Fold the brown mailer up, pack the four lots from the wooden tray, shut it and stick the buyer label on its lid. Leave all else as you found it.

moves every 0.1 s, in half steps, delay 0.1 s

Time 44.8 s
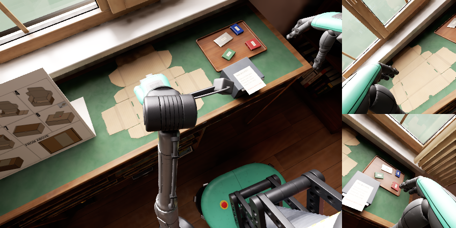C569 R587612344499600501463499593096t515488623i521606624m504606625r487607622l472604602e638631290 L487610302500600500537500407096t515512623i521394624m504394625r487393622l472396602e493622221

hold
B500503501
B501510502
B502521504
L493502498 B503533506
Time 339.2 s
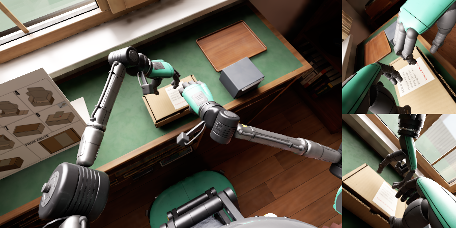C569 R506644321494595532454469583045t515517624i521578625m504577625r487577622l472580609e602618264 L485650336498600492412494453051t515486624i524420626m506419625r490460566l479461560e448592250

R577462532501500502500m500512500r500513500l501507499e577434514 L518502506t500491499i499504499m500506499r500500499l500500499
R573470546502500506500i500506500l500504499e576428512 L516502507504502499500t499500500i500503500m500503500r500501500l501500500
R570476556502498509500l500504498 L516504507504502499500t500496500m500505500e503498503
R570478562502498509500m500501500 L515504506504500499500t500496500m500502500e500496503
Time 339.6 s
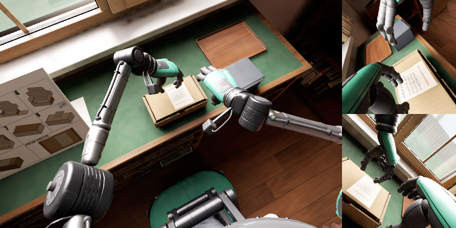C569 R521637328491594533454467582075t515502624i521592625m504592625r487592622l473592608e617605266 L489650337498600494412495454041t515481624i523425625m506424625r490460566l479461559e450592250

R570478564504498507500 L515502506504500499500t502479495i499509498m500509497r500499498l500500498e500494503
R570480564504498507500l499503499 L517502504t500499500i500502500m500502500r500499500l500501500e504494502
R570480562504498507500 L517502504503500497500l500500501e503496503
R570478562502498509500e534422497 L515502506506500498500t499510502r500500501l500500501e503496503
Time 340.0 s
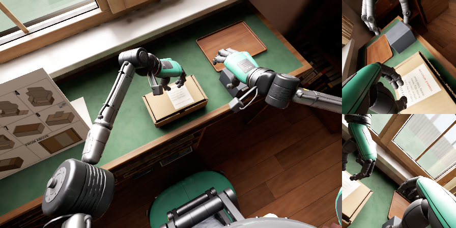C569 R535633341485593534455463581076t515501624i521592625m504592625r487593622l473592608e629588268 L492651338498600496412497454027t516472623i523430625m506429624r490460566l479461559e450591251

R563480557502498509500e524444491 L515504506e504498502
R542486538e512470493 L510512502e507498502
L504524499e508500504
R503498503 L500530500e508500504
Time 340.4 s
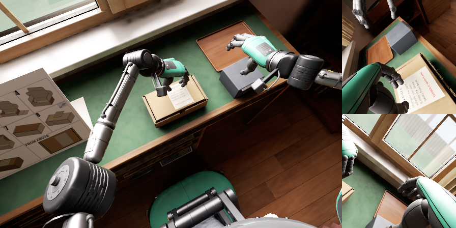C569 R545629350480592535455460580076t515502624i521592625m504592625r487593622l472594608e634576267 L495653339499600499411499454035t515479624i524428625m506428625r490460566l479461560e451590251

L499528498e510502502
L499518498e506502500
Li500498501e503504500
R500502503500500500500 Li500497501
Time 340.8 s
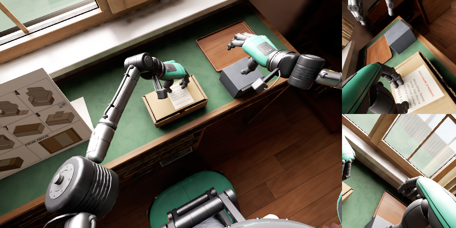C569 R545629350481591535455460580076t515502624i521592625m504592625r487593622l472594608e634575267 L495655339500600499411500454035t515479624i524429625m506428625r490460566l479461560e453590252

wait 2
Li500496501
hold
L497518500496500501500i500495501
L496518501490500498500t501500501
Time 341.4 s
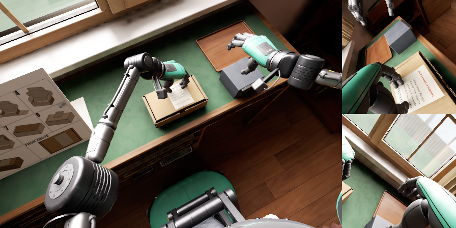C569 R545629350481591536455460580076t515502624i521592625m504592625r487593622l472594608e634576267 L495655339500600499411500454035t515479624i523430625m506428625r490460566l479461560e453590252

L496516501490500498500i500494501
hold
L497504500e493496498
L496484498503500500500i501496501e466494494
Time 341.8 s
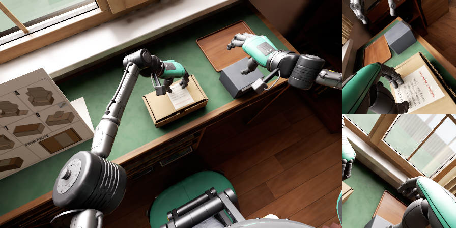C569 R545629350481591536455460580076t515502624i521592625m504592625r487593622l472594608e634576267 L495655339502600495411499454036t515479625i523427625m506428625r490460566l479461560e457588254

L492474481m500499501e429496481
L488478448i500501500e398506460
L485498432t500500499i500503499e407514455
L490514454i500503499m500500499e452514467
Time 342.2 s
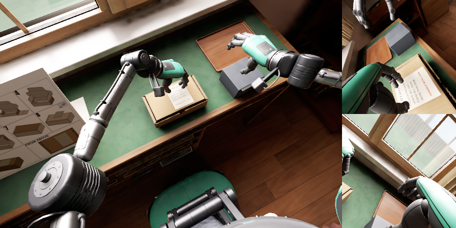C569 R545629351481592535455460580076t515502624i521592625m504592625r487593622l472594608e634576267 L493652335501600496411499454038t515479625i524424626m506427626r490460566l479461560e445588251

L496524483
L502528499i500501500
L501522502
R500500500
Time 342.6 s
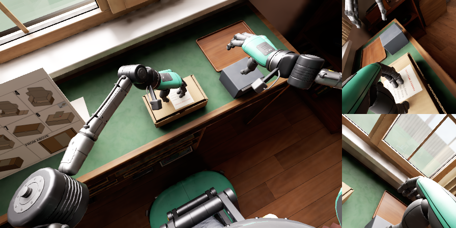C569 R545629350481591535455460580076t515502624i521592625m504592625r487593622l472594608e634576267 L492655330502600496411500454036t515479624i524428625m506427625r490460566l479461560e439590247

L496508498m500500501
L497488500i499498501
L508476504t499499501
L530476514
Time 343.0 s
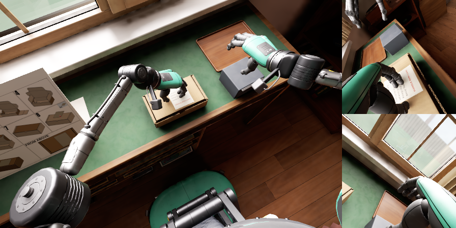C569 R545629350481591535455460580076t515502624i521592625m504592625r487593622l472594608e634576267 L492655329502600496411500454036t515479624i524428625m506427625r490460566l479461560e439590247

L540494516
L526512512
L507524505t501500500
L497528500
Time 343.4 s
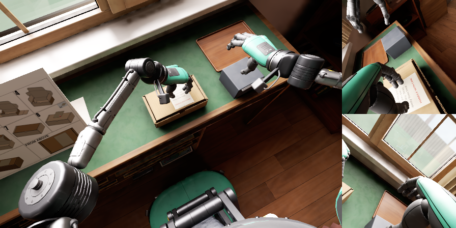C569 R545629350481591535455460580076t515502624i521592625m504592625r487593622l472594608e634576267 L498653332502600496411500454036t514478625i523427626m506428626r490460566l479461560e444589250

L497524497
L497520497i501500500
L497510497
L499490498t500500499i501501499
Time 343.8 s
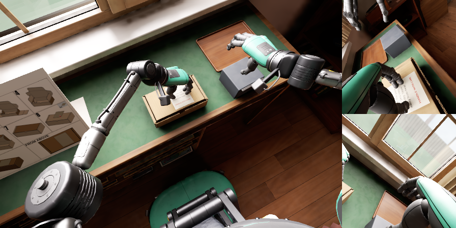C569 R545629350481591536455459580076t515502624i521592625m504592625r487593622l472594608e634576267 L498655332502600496411500454036t515479625i523427626m506428625r490460566l479461560e445590250

L495478481
L489476447e429496465
L486494428t500501500
L490512448
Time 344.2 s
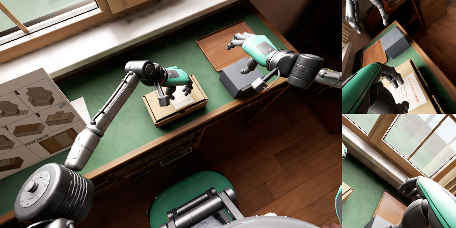C569 R545629351480592535455460580076t515502624i521592625m504592625r487593622l472594608e634576267 L497652329502600496411500454035t515478624i524428625m506428626r490460566l479461560e439589247

L496524483
L500528500
L501522502
L499518498i499498501
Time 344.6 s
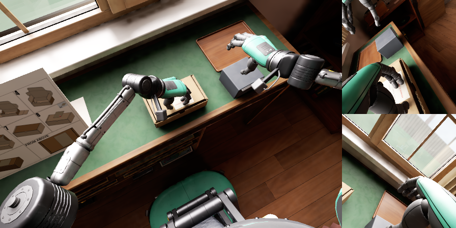C569 R545629350481591535455460580076t515502624i521592625m504592625r487593622l472594608e634576267 L496655322502600496411500454035t515479624i524429625m506429625r490460566l479461560e434591243

L499508498m500497501
L497488500t500499501
L508478506t500499501i500497501m500497501
L530478517i500499500
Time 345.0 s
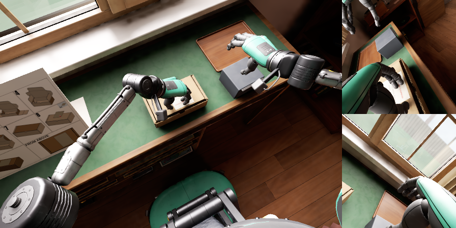C569 R545629350481591535455460580076t515502624i521592625m504592625r487593622l472594608e634576267 L496654322502600496411500454036t515479624i523428625m506428625r490460566l479461560e434591243

L540496516m501500500
L526514509i500501500m500501500
L507524502
L497526500
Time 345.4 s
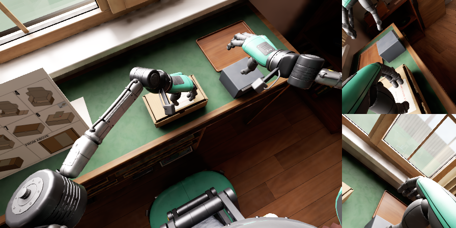C569 R545629350481591535455460580076t515502624i521592625m504592625r487593622l472594608e634576267 L501653325502600496411500454037t515479625i523427625m507427626r490460566l479461560e438591246

L497522500
hold
hold
Lt499500500
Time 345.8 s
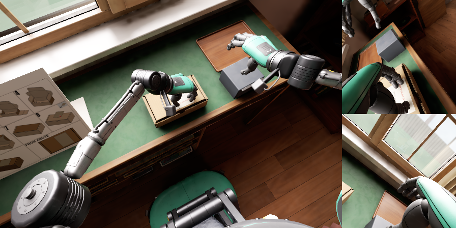C569 R545629350481591536455459580076t515502624i521592625m504592625r487593622l472594608e634576267 L501655325502600496411500454036t516479625i523428626m506428625r490460566l479461560e439591246

Lt499499499i501500500m500499500
hold
Li501499500
Lt498498500
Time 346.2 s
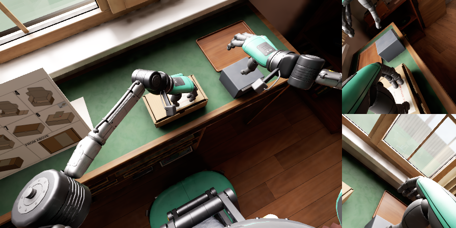C569 R545629350481591536455460580076t515502624i521592625m504592625r487593622l472594608e634576267 L502655325502600496411500454037t516480624i524428625m506428625r490460566l479461560e439592246

Lt498499500
L496516495t499496500i500501500m500501500
L492486494500498500500t499501500i500497500m500497500e481488495
L487452490500494500500t499510501i500489501m500489501
L466436479504482499500t500517500i500483500m500483500
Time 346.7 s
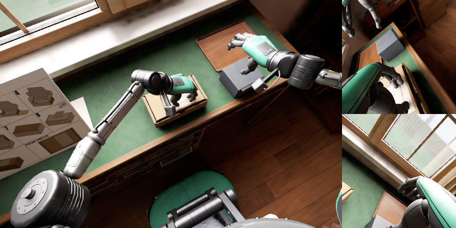C569 R545629350481591535455460580076t515502624i521592625m504592625r487593622l472594608e634576267 L501654324502600496412500453036t515479624i524427625m506427625r490460566l479461560e438591245

L447446461507472496500t500515500i500486500m500486500
L432458450507464496500
L431460448507464496500m500497500
L432462450507464496500
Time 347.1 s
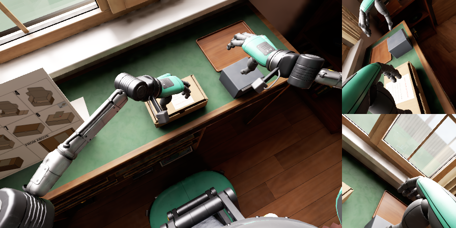C569 R545629350481591535455460580076t515502624i521592625m504592625r487593622l472594608e634576267 L492643318504600501421504439071t515496624i524410626m506410625r490460566l479461560e423587236

L433464452506464495500
L433464452506464495500
L432462453507464496500
L430462451507464496500e458478415
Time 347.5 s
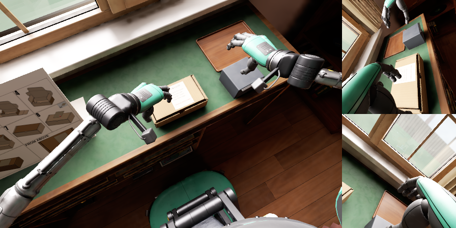C569 R545629350481591535455460580076t515502624i521592625m504592625r487593622l472594608e634576267 L479636309506600508439509421073t515497624i524410626m506409625r490460566l479461560e410584220

L435464453507466496500e464476420
L457476468503476497500
L483492486502490499500
hold
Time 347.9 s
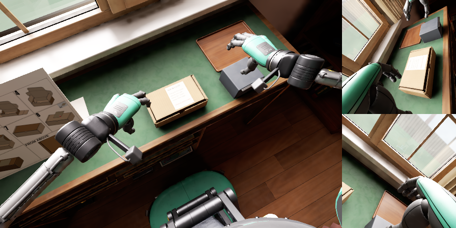C569 R545629350481591535455460580076t515502624i521592625m504592625r487593622l472594608e634576267 L466629300506599514458515410073t515497624i524410626m506409625r490460566l479461560e402580204

hold
hold
hold
hold
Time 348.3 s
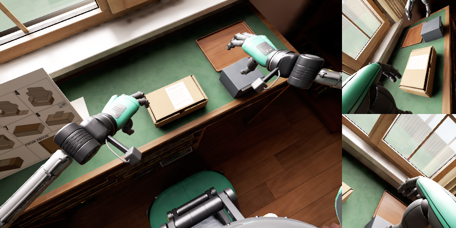C569 R545629350481592535455460580076t515502624i521592625m504592625r487593622l472594608e634576267 L466629300506599514459515410073t515497624i524409626m506409625r490460566l479461560e402580203

hold
hold
hold
hold
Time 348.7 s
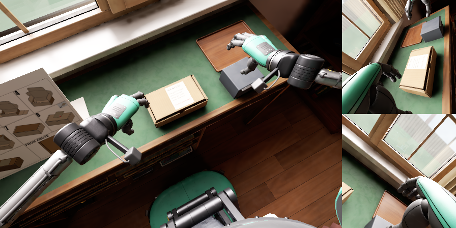C569 R545629350481591535455460580076t515502624i521592625m504592625r487593622l472594608e634576267 L466629300505599514459515410073t515497624i524409626m506409625r490460566l479461560e402580204

hold
hold
hold
hold
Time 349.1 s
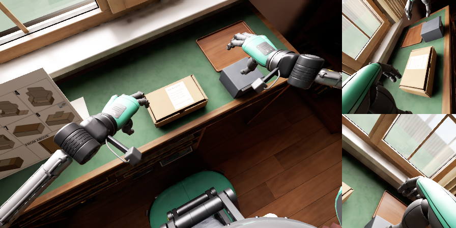C569 R545629350481591535455460580076t515502624i521592625m504592625r487593622l472594608e634576267 L466629300505599514459515410073t515497624i524409626m506409625r490460566l479461560e402580204

done
